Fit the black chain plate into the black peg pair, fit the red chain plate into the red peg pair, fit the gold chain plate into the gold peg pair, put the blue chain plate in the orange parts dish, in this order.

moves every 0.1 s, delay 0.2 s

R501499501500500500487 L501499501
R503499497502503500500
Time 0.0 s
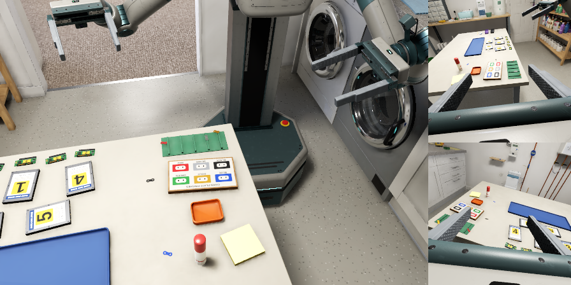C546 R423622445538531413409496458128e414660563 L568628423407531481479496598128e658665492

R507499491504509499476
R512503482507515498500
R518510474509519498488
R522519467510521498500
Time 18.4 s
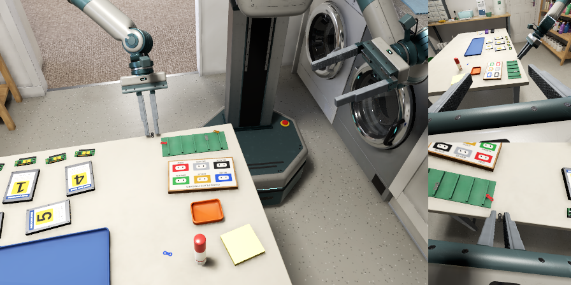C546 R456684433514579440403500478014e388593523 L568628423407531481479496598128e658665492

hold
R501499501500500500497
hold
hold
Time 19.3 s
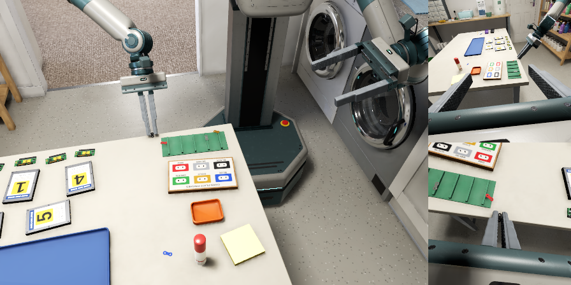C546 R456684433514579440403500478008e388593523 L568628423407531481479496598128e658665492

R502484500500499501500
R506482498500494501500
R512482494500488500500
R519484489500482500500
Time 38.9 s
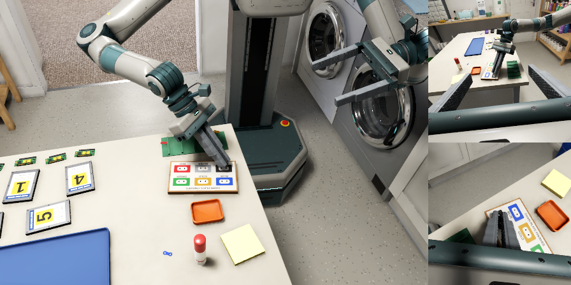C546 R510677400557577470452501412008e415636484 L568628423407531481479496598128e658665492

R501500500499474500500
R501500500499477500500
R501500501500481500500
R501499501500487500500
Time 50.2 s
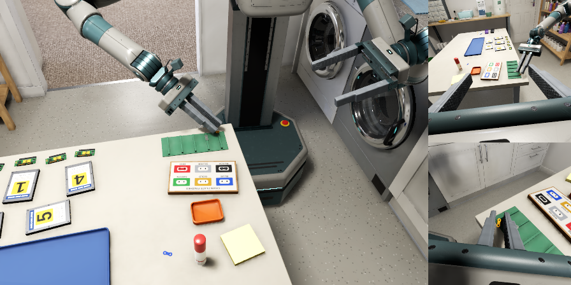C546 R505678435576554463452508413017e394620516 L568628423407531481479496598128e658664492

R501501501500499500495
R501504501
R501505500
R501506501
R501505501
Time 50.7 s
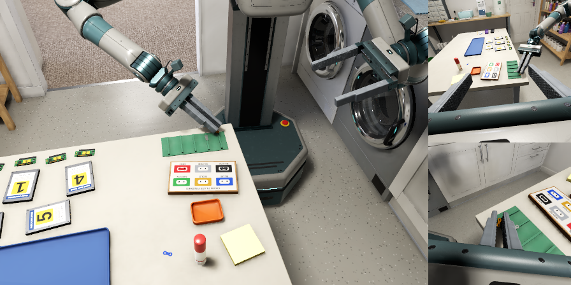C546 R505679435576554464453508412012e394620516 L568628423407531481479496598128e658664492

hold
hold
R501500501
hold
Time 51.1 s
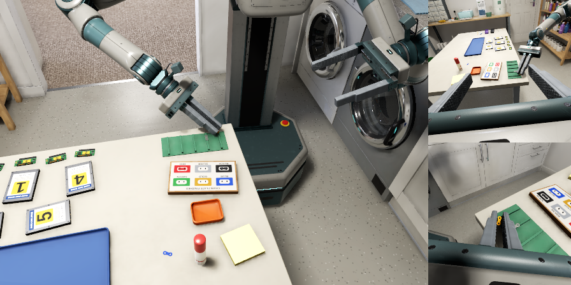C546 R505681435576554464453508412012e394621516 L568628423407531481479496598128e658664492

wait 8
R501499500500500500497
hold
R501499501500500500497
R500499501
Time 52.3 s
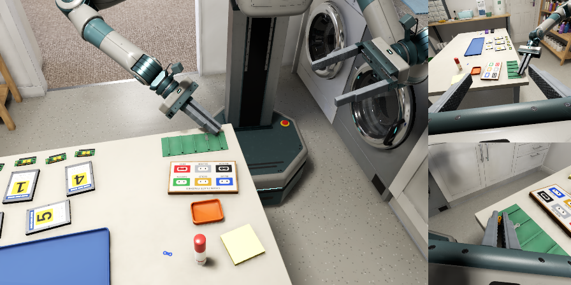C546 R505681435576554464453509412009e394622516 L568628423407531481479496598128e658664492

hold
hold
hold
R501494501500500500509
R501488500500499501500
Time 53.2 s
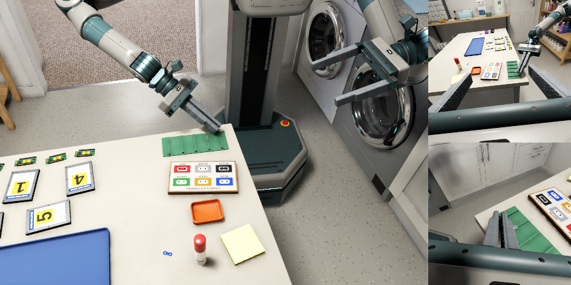C546 R505678434576554465454508411006e394621515 L568628423407531481479496598128e658664492

R493488452500486508500
R492490447500485509500
R492493444499485509500
R492495443499485509500
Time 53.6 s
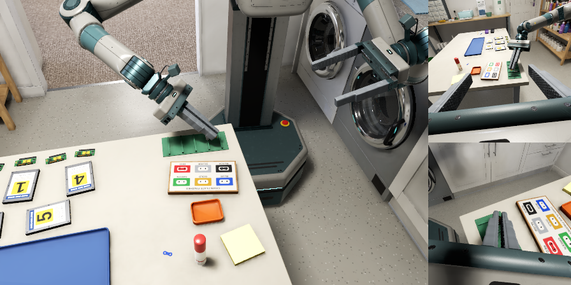C546 R503674421576560476467505406006e399626507 L568628423407531481479496598128e658664492

R491498443499485509500
R491500444499485509500
R492504450499486509500
R494507458499486509500
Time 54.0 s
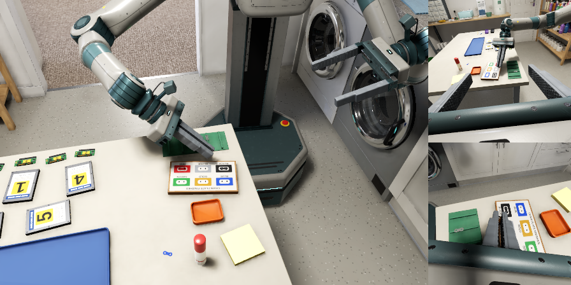C546 R500673403573567488483502401006e410633489 L568628423407531481479496598128e658664492

R496511471500488509500
R497513481500490508500
R498511490499493506500
hold
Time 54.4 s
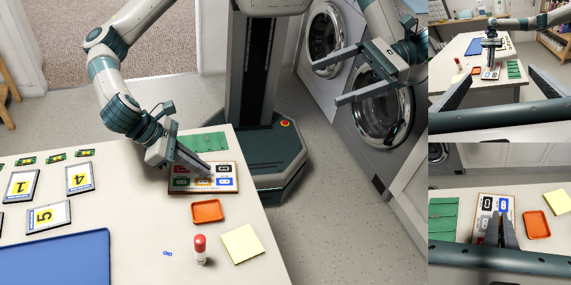C546 R498675391569572498497501400006e424633472 L568628423407531481479496598128e658664492

hold
hold
R501499501500500500500
hold
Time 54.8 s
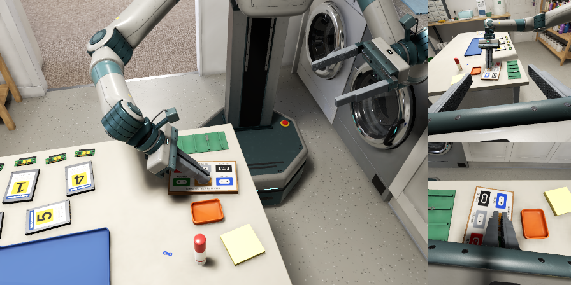C546 R497678388565576502503500400006e428633468 L568628423407531481479496598128e658664492

hold
R501499501
R501500501
R501501500
R501502501
R501502501
R500502501
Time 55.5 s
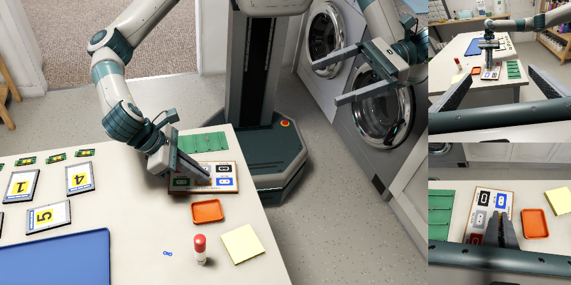C546 R498678388566575502503500400006e428633468 L568628423407531481479496598128e658664492

hold
hold
hold
hold
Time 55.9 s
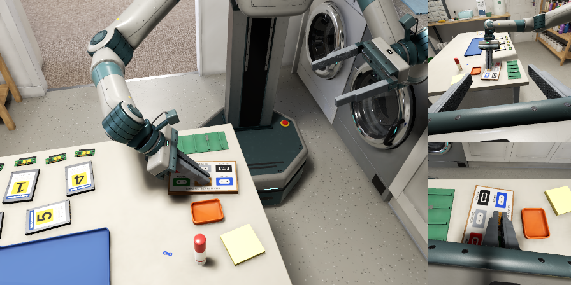C546 R497679388566575502503500400006e428633468 L568628423407531481479496598128e658664492

R501499501500500500511
hold
hold
hold
R501498501
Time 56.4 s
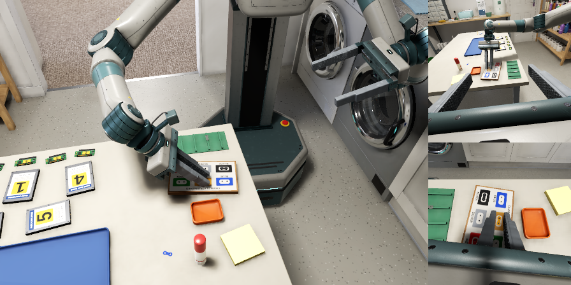C546 R497679388566575502503500400017e428633468 L568628423407531481479496598128e658664492

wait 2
R501495501
R500490499500501500504
R497485490500506500500
R492482478500512500500
R485483462499518499500
R480487449499522499500
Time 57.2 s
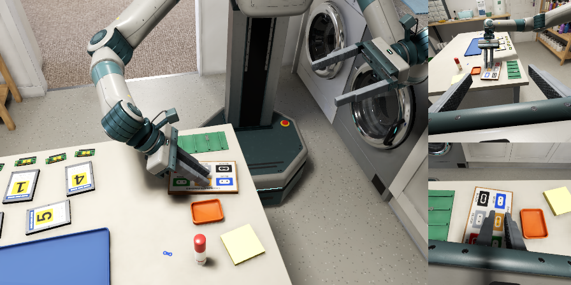C546 R497677387566575501501500400021e428632468 L568628423407531481479496598128e658664492

R476492438499524499500
R474496431499525499500
R472501427499525499500
R471504427499526500500
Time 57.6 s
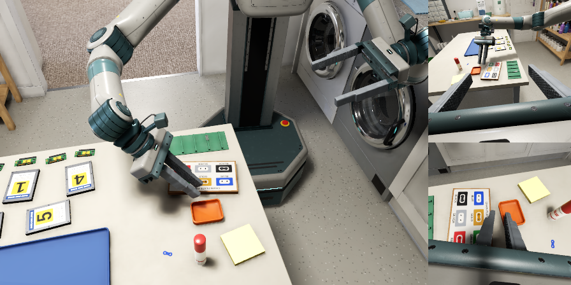C546 R492673372565575487480500402021e430630465 L568628423407531481479496598128e658664492

R474508434499526500500
R478511444499526500500
R483516459499523500500
R488518473499519500500
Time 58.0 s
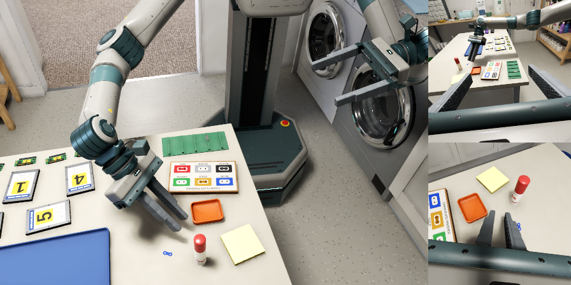C546 R483674349561573470455501411021e440626455 L568628423407531481479496598128e658664492

R493515485499513501500
hold
hold
hold
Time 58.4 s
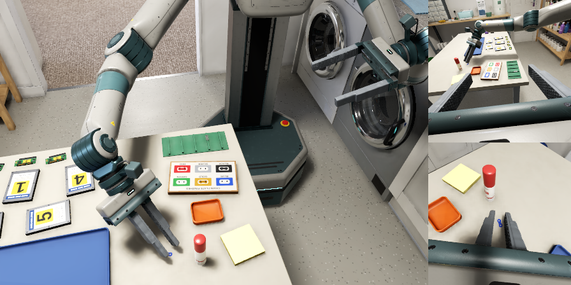C546 R478679338553573457437501423021e445626453 L568628423407531481479496598128e658664492

hold
hold
R501502503500500500495
R501505503
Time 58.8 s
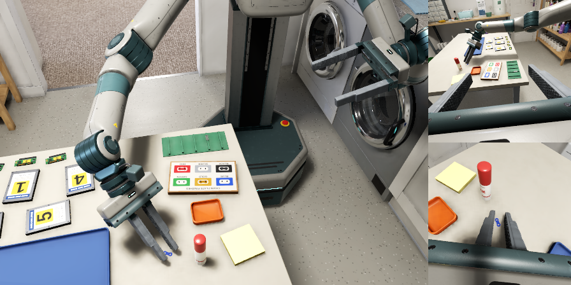C546 R478680337552573456435500424021e445627453 L568628423407531481479496598128e658664492

R501507503
R501505503
R501503502
hold
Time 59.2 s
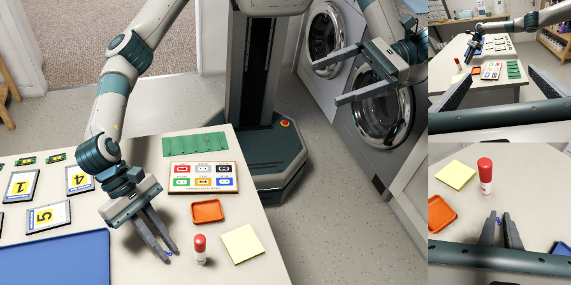C546 R478682338552573456435500424016e445627453 L568628423407531481479496598128e658664492

hold
R501501502500500500500
hold
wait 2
R501501502500500500492
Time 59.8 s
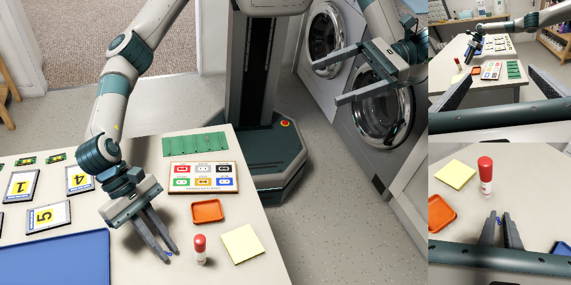C546 R478683338552573455435500424016e445628454 L568628423407531481479496598128e658664492

hold
hold
hold
hold
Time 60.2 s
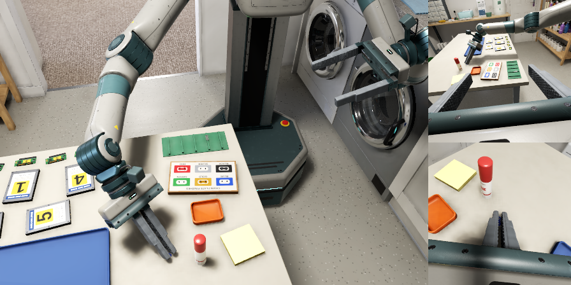C546 R478683338552573455435500424007e445628454 L568628423407531481479496598128e658664492

hold
hold
R499501505501501501500
R498501509501502501500
R497501515501503501500
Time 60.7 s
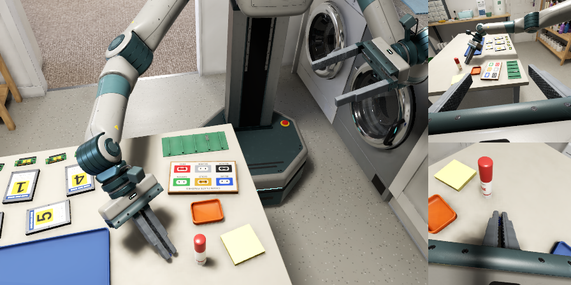C546 R478683338552572455434500424007e445628454 L568628423407531481479496598128e658664492

R496501520500504500500
R494502526500505500500
R492502530500506500500
R492502533501506500500
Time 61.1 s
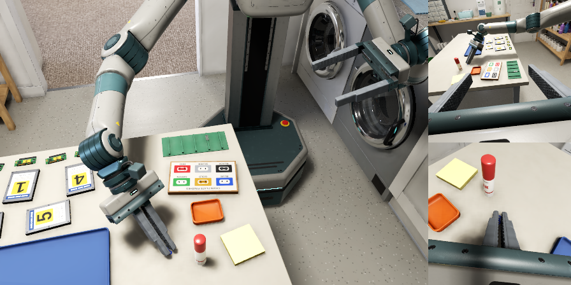C546 R478683341550573454432500426007e440630458 L568628423407531481479496598128e658664492

R492502535501506500500
R492502536501505500500
R492502536501505500500
R492502535501505500500
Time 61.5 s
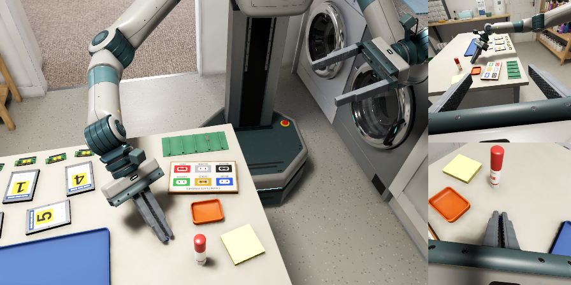C546 R475683350547573450427500431007e428633468 L568628423407531481479496598128e658664492

R493502535502505501500
R493502535501505500500
R493502536501506500500
R493502536500506500500
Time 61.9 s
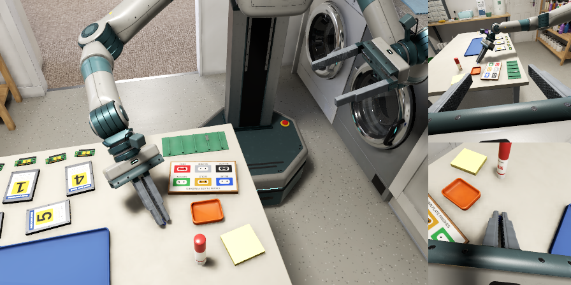C546 R472683360544573447423500436007e419632477 L568628423407531481479496598128e658664492

R493502535500505500500
R493502535501505500500
R493502535501505500500
R493502535501506500500
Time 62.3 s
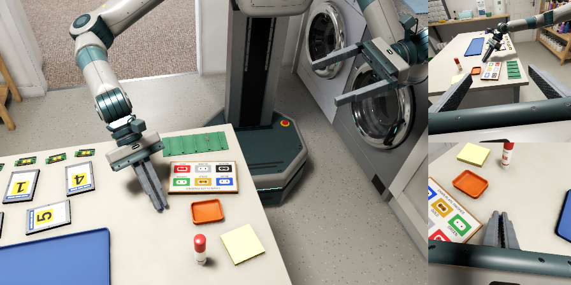C546 R470683370540573444419500441007e410630487 L568628423407531481479496598128e658664492

R493502536501506500500
R493502536501506500500
R494501535501506500500
R494502535501506500500
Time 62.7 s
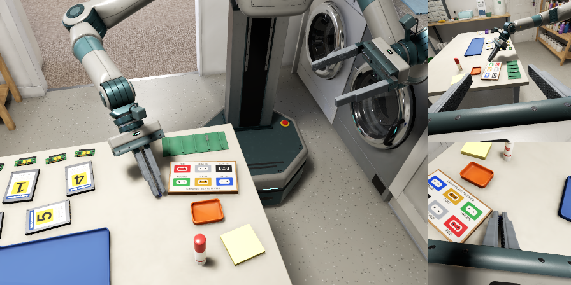C546 R467683380537573442416500446007e404627495 L568628423407531481479496598128e658664492

R494502536502506501500
R494502536501506501500
R494501535501506500500
R494502535502506500500
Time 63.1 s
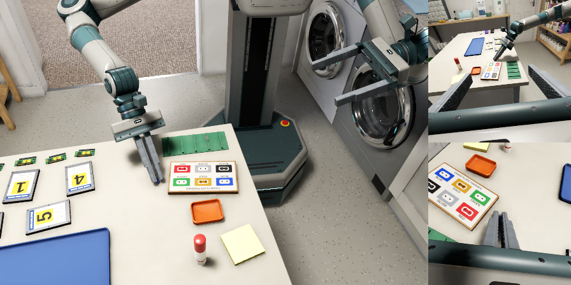C546 R465683391533572439412500452007e399622504 L568628423407531481479496598128e658664492

R494502535501506500500
R494502535500507500500
R494502536501507500500
R495502536501507500500
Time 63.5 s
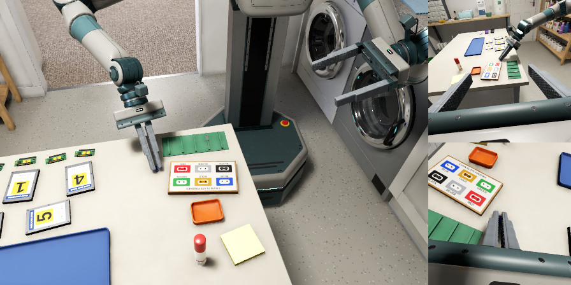C546 R463683400529573438409500458007e395617511 L568628423407531481479496598128e658664492

R495502536501507500500
R495502536501507501500
R495502536501507500500
R494501536501507500500
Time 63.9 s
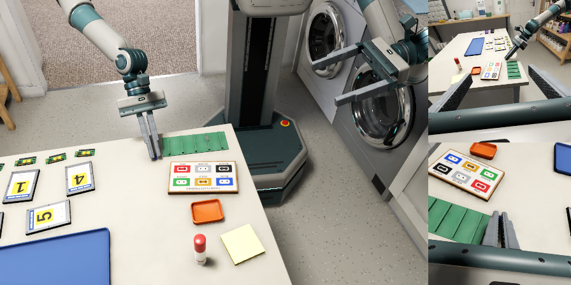C546 R461683411524573435406500465007e391610517 L568628423407531481479496598128e658664492

R495501535501507500500
R495501532501506500500
R496500529501505500500
R496500524501504500500
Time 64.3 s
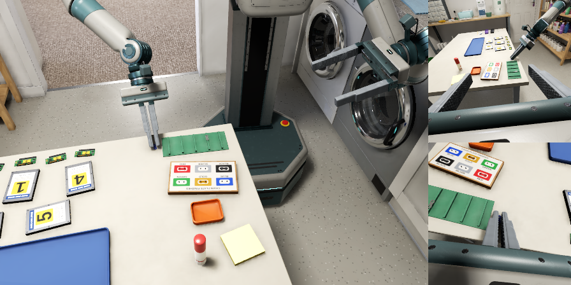C546 R459683422519572434404500473007e389602521 L568628423407531481479496598128e658664492

R497500518
R499500511
hold
R500500504
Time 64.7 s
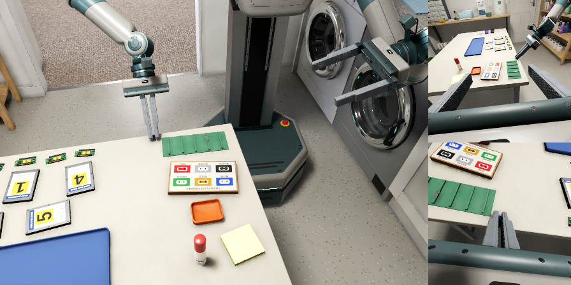C546 R458683429516573433403500477007e389595522 L568628423407531481479496598128e658664492

hold
hold
hold
hold
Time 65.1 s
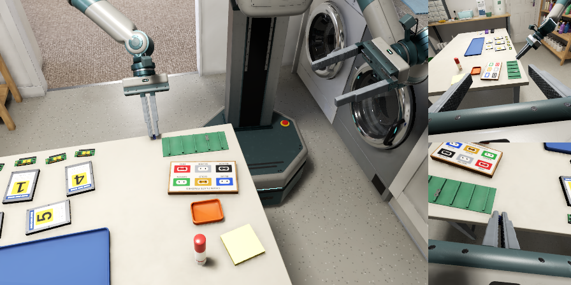C546 R458683430515573433403500478007e389594522 L568628423407531481479496598128e658664492

hold
hold
hold
hold
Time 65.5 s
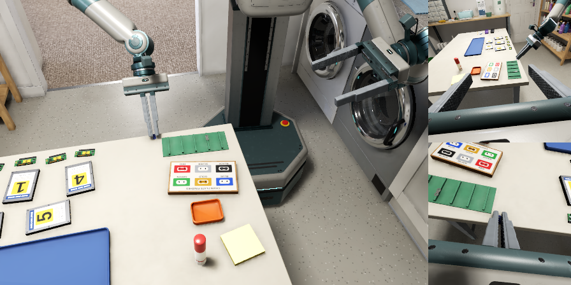C546 R458683431515573433403500478007e389594522 L568628423407531481479496598128e658664492

R500501503
R499501506
R499500508
R499500508e499500504 Le500500499
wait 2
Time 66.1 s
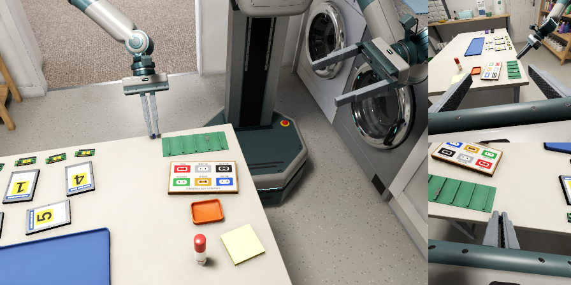C546 R458683432515573433403500478007e389593522 L568628423407531481479496598128e658664492

hold
hold
hold
hold
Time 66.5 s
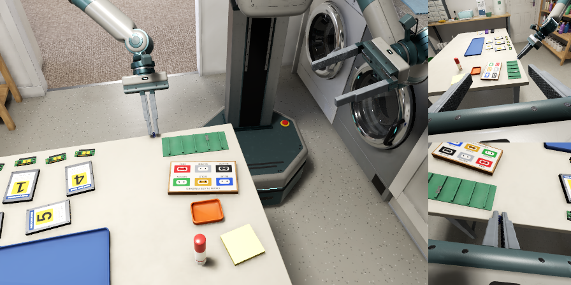C546 R457683433515573433403500478007e388593523 L568628423407531481479496598128e658664492

hold
R500500501500500500510
hold
hold
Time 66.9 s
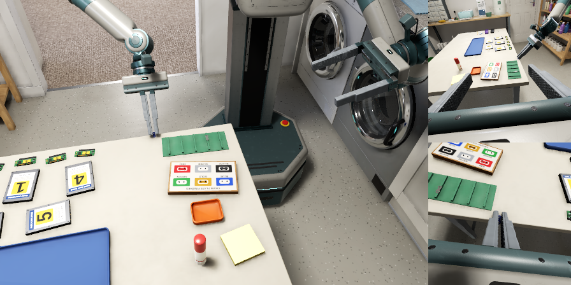C546 R457683433515573433403500478007e388593524 L568628423407531481479496598128e658664492

hold
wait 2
R499499502
R499498503
R500497503
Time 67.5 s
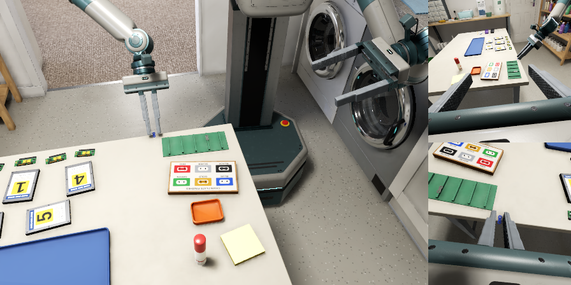C546 R458683433516573433403501477016e388593524 L568628423407531481479496598128e658664492

R501497503e500504503 Le500500500
R501499503e500505503
R501501502e500508503
Re500507500
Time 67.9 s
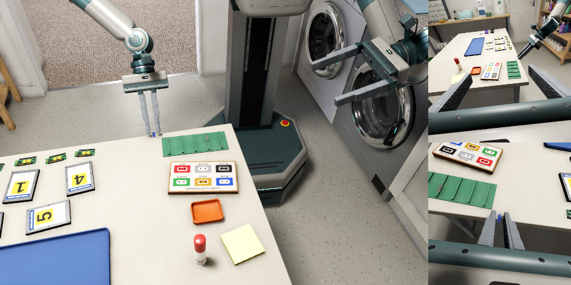C546 R457683434515573434402500478017e388592524 L568628423407531481479496598128e658664492

hold
R501500501
hold
hold
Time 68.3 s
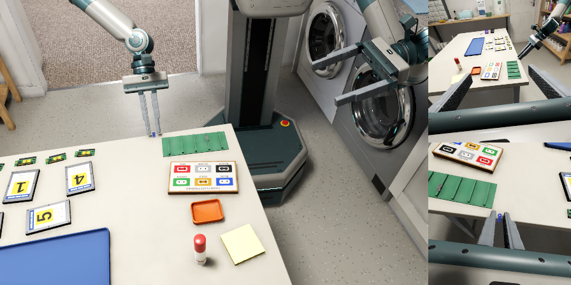C546 R457683434515573434403500478017e388594525 L568628423407531481479496598128e659665492

hold
R501499501500500500497
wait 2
R501499501500500500497
hold
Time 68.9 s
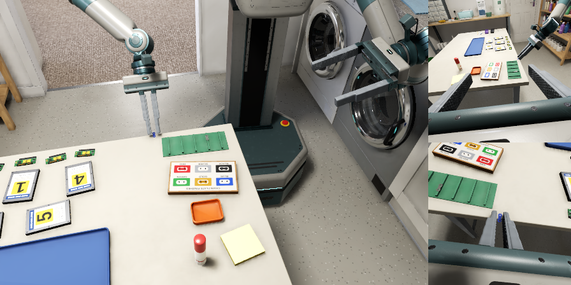C546 R458683434516573434403500478014e388594525 L568628423407531481479496598128e659665492

R500499501500500500497
hold
hold
hold
